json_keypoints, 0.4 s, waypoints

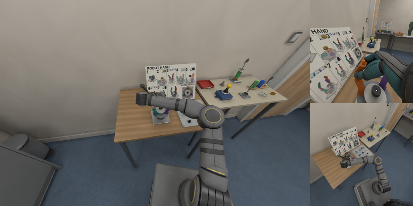R 551 223 164, 68 15 -71, 30 -95 10, 14, tips 13 28 106, 19 54 107, 4 54 109. Base. Head 9 46. Camera 20 172 635, 69 11 -72, 15 -99 0
{"arm": {"points": [469.2, 204.9, 249.5, 546.2, 238.5, 162.1, 556.4, 206.6, 165.4], "thumb": [12.7, 28.0, 105.8], "index": [18.9, 54.3, 107.2], "middle": [3.5, 54.2, 108.6]}, "base": [0.0, 0.0, 0.000], "head": [0.155, 0.798]}

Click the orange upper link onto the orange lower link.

{"arm": {"points": [468.1, 204.1, 245.5, 548.8, 232.2, 160.6, 554.6, 213.0, 162.1], "thumb": [14.6, 46.7, 99.5], "index": [17.7, 42.1, 103.8], "middle": [3.7, 46.5, 106.0]}}
